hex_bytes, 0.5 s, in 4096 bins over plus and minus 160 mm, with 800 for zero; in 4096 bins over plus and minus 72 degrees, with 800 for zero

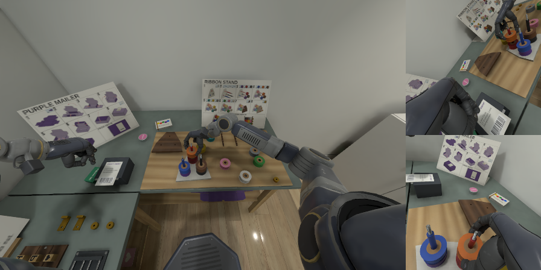R -52 535 396, -27 91 -31, -75 1 66, 47, tips 15 14 124, 24 77 125, 6 77 126, -10 42 56, -22 42 51. L -405 430 262, 0 100 0, -44 1 -90, 0, tips 21 -44 80, 18 -48 124, 6 -44 75, -10 -40 66, -23 -38 59. Base. Camera 640, 0 73 68, 100 0 0

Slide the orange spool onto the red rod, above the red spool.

77C806915800800800A89800800800800800800800800800800800800800800800800800800800800800FFF800800800800800800800800800800800800800800800800800800
